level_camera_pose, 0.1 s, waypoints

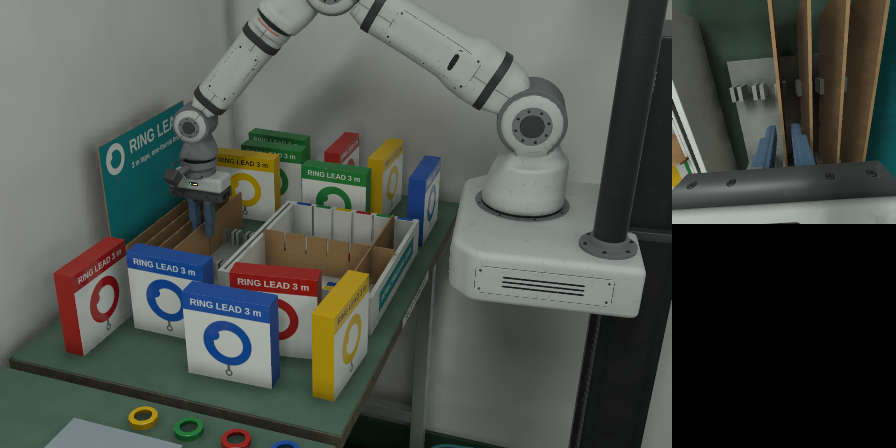R -259 704 1459, 0 100 0, -94 0 33, 18. Base. Camera 772, 0 43 90, 100 -1 0
R435676615500600500406500533018 B500500500

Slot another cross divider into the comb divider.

R435676615500600501406500533000
